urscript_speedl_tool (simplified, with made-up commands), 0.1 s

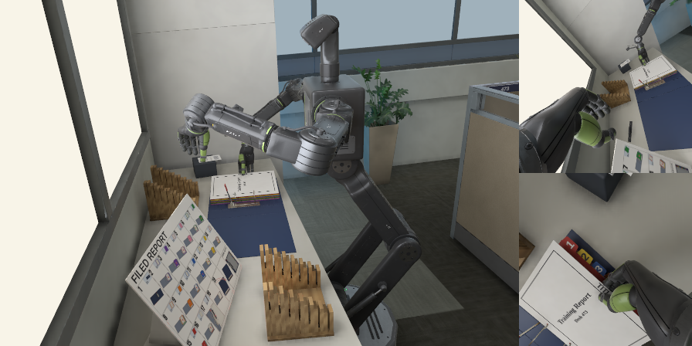R -129 720 1746, 0 55 -83, -23 81 54, 0, tips 15 42 123, 21 54 125, 4 51 125, -13 49 121, -27 55 108. L -198 383 1103, -9 97 23, 34 25 -91, 29, tips 15 -25 124, 21 -69 125, 4 -69 125, -12 -70 122, -27 -72 109. Base. Camera 775, -3 38 92, 100 7 0

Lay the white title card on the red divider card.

right: speedl(in_tool([-0.009, 0.001, -0.011, 0.00, 0.00, 0.00]), a=5)
right: rq_move(255)
right: set_thumb([0.000, 0.000, 0.000])
right: set_index([0.000, 0.000, 0.000])
right: set_middle([0.000, 0.000, 0.000])
right: set_ring([0.000, 0.000, 0.000])
right: set_little([0.000, 0.000, 0.000])
left: speedl(in_tool([0.000, 0.000, 0.000, 0.00, 0.00, 0.00]), a=5)
left: rq_move(178)
left: set_thumb([0.000, 0.000, 0.000])
left: set_index([0.000, 0.000, 0.000])
left: set_middle([0.000, 0.000, 0.000])
left: set_ring([0.000, 0.000, 0.000])
left: set_little([0.000, 0.000, 0.000])
set_base([0.000, 0.000, 0.00])
